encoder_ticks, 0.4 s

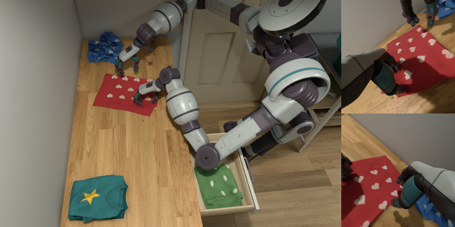R joints 104 63 -86 106 59 -53 40, 772 -304 890, 0 0 -100, 98 20 0, 56, tips 21 20 153, 30 96 154, 6 96 154. L joints 69 13 -58 108 11 -97 56, 676 -116 824, 1 0 -100, -100 8 -1, 54, tips 21 -21 153, 30 -95 155, 6 -96 154. Torso joints 424. Base. Camera 719 898 2019, -11 -60 -79, -99 11 5
3233,2762,1073,3249,2714,1440,2506,56,21,20,153,30,96,154,6,96,154,2837,2200,1390,3282,2178,950,2686,54,21,-21,153,30,-95,155,6,-96,154,424,0,0,2048

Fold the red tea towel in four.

3233,2762,1073,3248,2715,1440,2505,56,22,20,153,30,96,154,6,96,154,2834,2200,1389,3278,2176,955,2687,53,21,-22,153,30,-93,155,6,-94,154,424,0,0,2048
